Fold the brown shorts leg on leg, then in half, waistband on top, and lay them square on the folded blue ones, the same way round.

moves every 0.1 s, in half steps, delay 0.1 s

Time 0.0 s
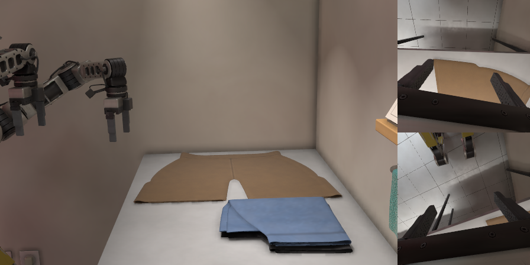C514 R376584595500600500519500598110e361541525 L434600629500600500519500598110e386556682

hold
R506490495499500498500
R515474485500500496500
R522458477498500492500
R528450472497500490500
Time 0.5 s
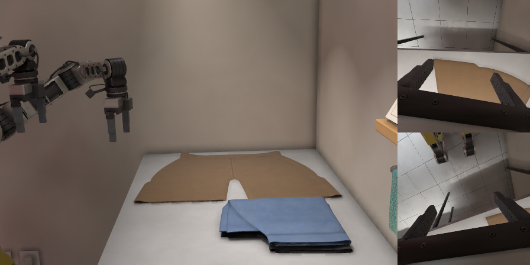C514 R379579592503600499519500598110e359540524 L434600629500600500519500598110e386556682

R533442467499500489500
R535438464499500489500
R537434463498500488500e475478500
R541430461495500487500e463468503
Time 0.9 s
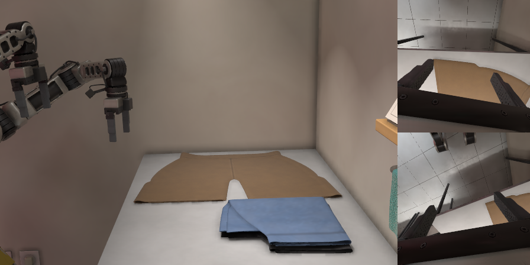C514 R386566584511599498519499598110e356537523 L434600629500600500519500598110e386556682

R542426460497500486500e457462509
R541426458497500486500e464468512
R541426458497500486500e477480516
R542426460497500486500
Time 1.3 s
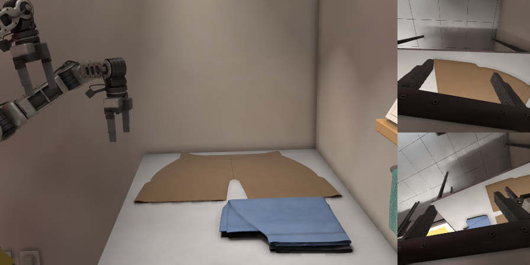C514 R395549575521598496519500598110e348531525 L434600629500600500519500598110e386556682

R541428461497500486500
R537432463495500487500
R536438465496500488500e485484541
R535442468498502488500e479482551
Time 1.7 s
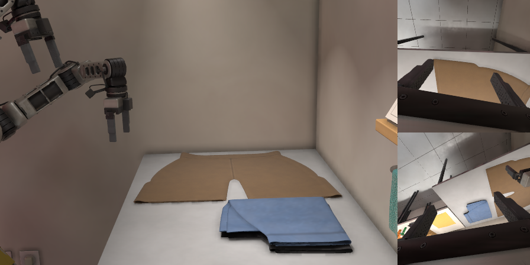C514 R404535567530595494519500598110e347528532 L434600629500600500519500598110e386556682

R528450472499502489500e483488554
R522462477498500492500e491492557
R519468484498500492500e496498554
R510478493e500500534
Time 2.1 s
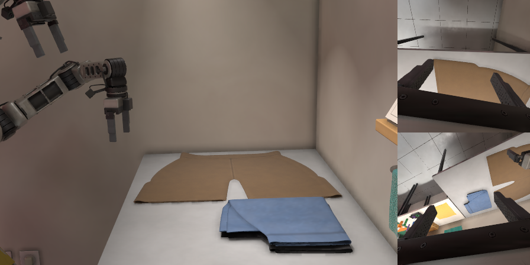C514 R409525562536593493519500598110e344527544 L434600629500600500519500598110e386556682

R502492499499500498500e499500512
Re498500501
hold
hold
Le490480494
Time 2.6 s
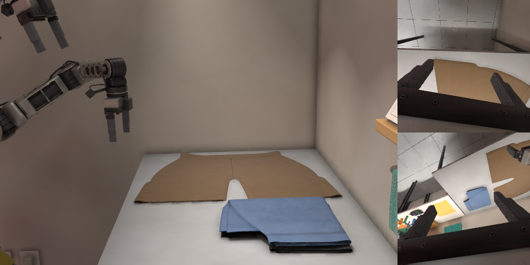C514 R409524562537593493519500598110e344527546 L434600629500600500519500598110e386556682

Le481464490
Le478458484
Le479460482
Le478462480
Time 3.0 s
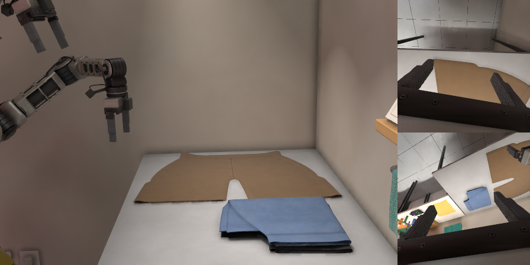C514 R409524562537593493519500598110e344527546 L434600629500600500519500598110e382548679

Le479462477
Le480462474
Le480466474
hold
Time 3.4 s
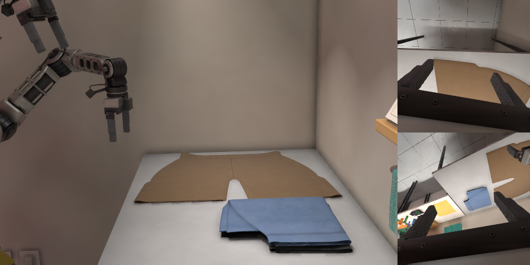C514 R409524562537593493519500598110e344526546 L434600629500600500519500598110e377540674

hold
hold
R509518486 L505502493499500498500
R517536473 L512502485500500496500
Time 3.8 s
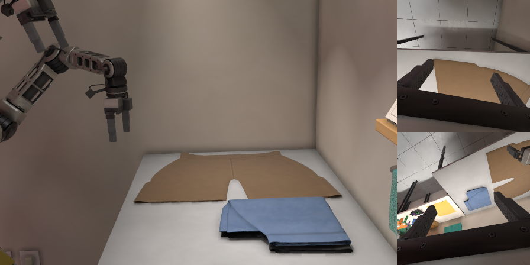C514 R409525562537593493519500598110e343526543 L434600629500600500519500598110e377539673

R521546462501502502500e492498432 L518504477500500496500e517512493
R523550461 L519504476499500494500e521520498
R526556459500502500500 L522506477499500494500e521522498
R528558454500504500500 L523504475498500492500e521520493
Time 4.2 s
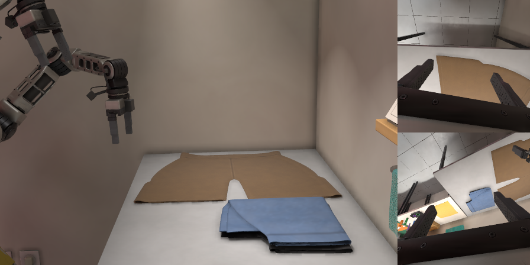C514 R414535554536593493520500598110e342526529 L438601624504600499519500598110e381543671

R530564450 L524506472498500492500e521520489
R534570448501502502500 L525506469498500492500e522520486
R534572444501504502500e513526443 L526506468498500492500e522522486
R535572441e520532442 L528506467497500490500e523522484
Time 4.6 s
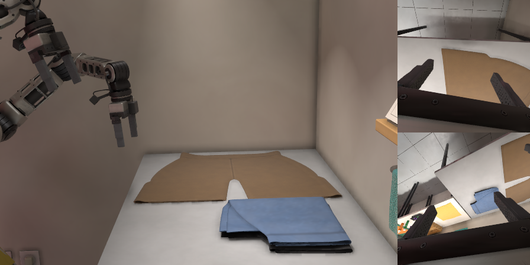C514 R421550543535593492522500597110e343530518 L443602618510599498519500598110e386547669

R536574443500502500500 L529508465497500490500e522522482
R536576443500504500500 L529506465497500490500
R535578441 L527506466499500489500
R537578440501504502500 L529506465499500489500
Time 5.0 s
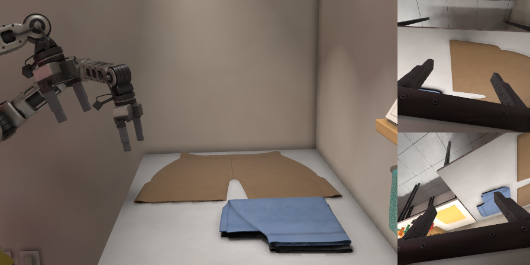C514 R429566531535593491525500597110e347537507 L449603611517598496519500598110e390551663

R537576440 L530506466498500492500
R536574443500502500500 L528506467498500492500
R534572444498504501500 L526506468497500490500
R533568447 L525504469497500490500
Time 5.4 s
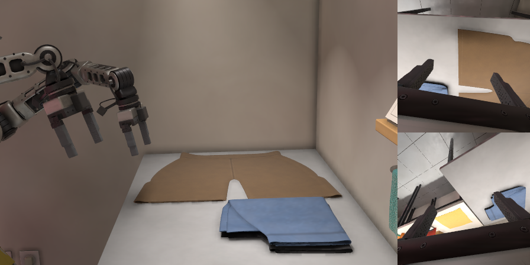C514 R437583518534594491527500596110e351545501 L455604603524597496519500598110e392553657

R530564450500502500500 L525506471498500492500
R529562451500502500500 L524506472498500492500
R527558457500504500500 L520504474498500492500
R525552462 L520504478499500494500
